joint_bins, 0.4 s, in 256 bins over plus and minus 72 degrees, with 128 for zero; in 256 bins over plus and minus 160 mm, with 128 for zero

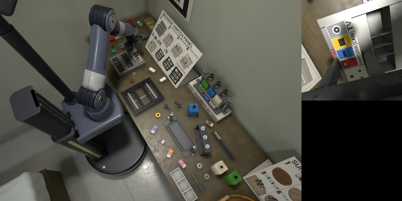R joints -38 51 85 0 44 128, 436 291 62, 0 0 -100, -100 1 0, 53. Torso joints 540. Base. Camera 128 -507 1122, 19 37 -91, 86 -51 -3

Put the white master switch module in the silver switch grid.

130 121 132 128 131 125 122 128 128 128 128
